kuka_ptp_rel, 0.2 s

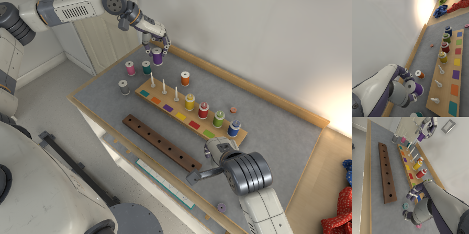R joints 37 65 -32 136 74 -72 10, 413 -192 90, 2 0 -100, 66 75 1, 32, tips 15 23 125, 24 70 126, 6 71 126, -10 40 66, -22 39 59. L joints 101 52 -91 95 97 -60 2, 604 194 189, 0 0 -100, -75 67 0, 28, tips 15 -25 124, 23 -68 125, 7 -68 125, -10 -42 57, -21 -41 52. Torso joints 657. Camera 167 -262 672, 43 37 -82, 63 -78 -2

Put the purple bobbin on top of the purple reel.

R: PTP_REL {A1 -10.29, A2 14.07, A3 3.90, A4 2.14, A5 5.91, A6 13.46, A7 -5.45}
R: GRIP(32.7)
L: PTP_REL {A1 1.12, A2 -3.53, A3 -0.47, A4 3.46, A5 -3.61, A6 0.38, A7 8.79}
L: GRIP(13.4)
L: SET_ring({ring_x -0.9, ring_y -1.1, ring_z -1.0})
L: SET_little({little_x -0.3, little_y -0.8, little_z -0.9})
